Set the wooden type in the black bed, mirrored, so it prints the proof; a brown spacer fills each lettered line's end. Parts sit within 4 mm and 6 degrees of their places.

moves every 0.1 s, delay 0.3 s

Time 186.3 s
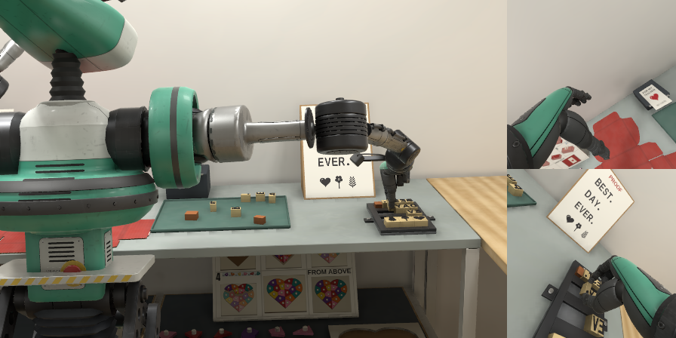C514 R577625658508597522498478598011t516529624i516564626m507545563r490542556l478542551e536558554 L397537697500600499500499400096t515512623i521394624m504394625r487393622l472396602e340541635

R500500503487499501500
R500501505484499501500
R500501505484500500500
R502501504490501500500
R503501502
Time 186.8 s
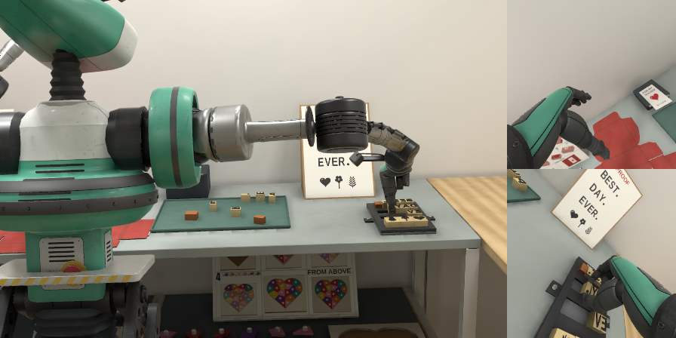C514 R577627657508598516498484599011t516530624i516565626m507545563r490542556l478542551e537557557 L397537696500600499500499400096t515512623i521394624m504394625r487393622l472396602e340541635

R503500501
R503499501500500501500
hold
hold
hold
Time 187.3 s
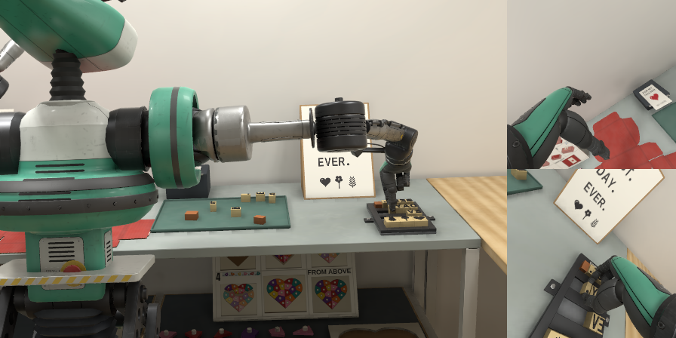C514 R578628658508600498499502600011t516529624i516565626m507545563r490543556l478542551e537559564 L397537697500600499500499400096t515512623i521394624m504394625r487393622l472396602e340541635

hold
R500501500t500505499i500494499
Rt500499500i500499500
Ri500501500
R500499500t500499500i500502500
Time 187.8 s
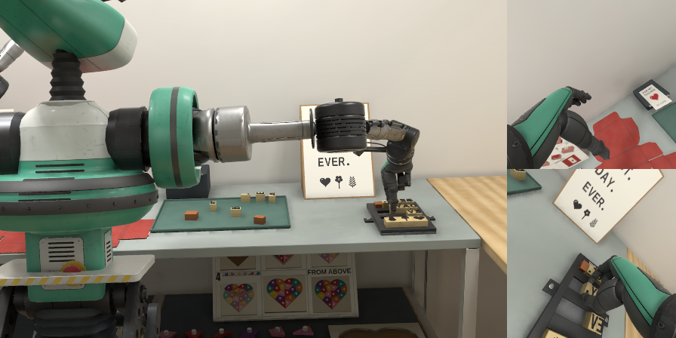C514 R579627658507600498499502600011t516529624i516565626m507545563r490543556l478542551e537559565 L397537696500600499500499400096t515512623i521394624m504394625r487393622l472396602e340541635

R500498500t500499500i500502500
R500497499t500498500i500503500
R499492498t500492500i500507500m500499504r500500503l500499503
R497486498t500494500m500498507r500499504
R490479499i500504499m500498507r501497504l501498506
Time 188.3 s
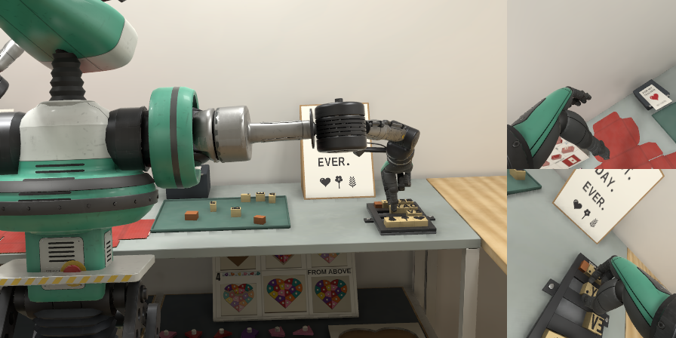C514 R579628659507600498499502600015t516527624i515567626m507545563r490543556l478542551e537559565 L397537697500600499500499400096t515512623i521394624m504394625r487393622l472396602e340541635

R481476501500500501500i500501499m499500506r500499505l501500503
R467483504m499501504r500499505l500501503
R456493505500501501500m500501503r500500504l500500502
R447499505500502501500
R442500505500502502500m500500501r500500501e497493487
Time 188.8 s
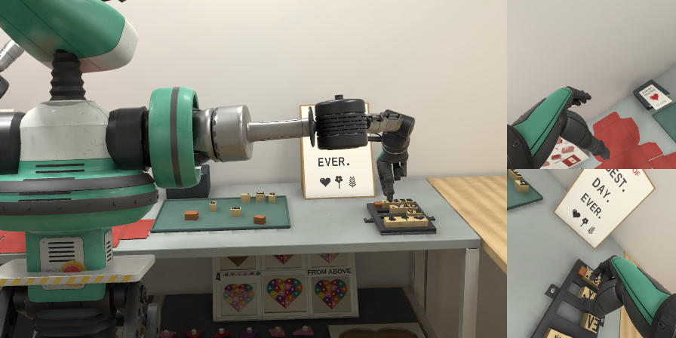C514 R574619658506600498499502600023t516521624i515574625m507543571r490540561l478540556e537557561 L397537697500600499500499400096t515512623i521394624m504394625r487393622l472396602e340541635

R439500505501502502500r500500501l500500501e498496492
R439500504501502502500
R439499504500502502500
R438500504500502502500l501499501
R438501504
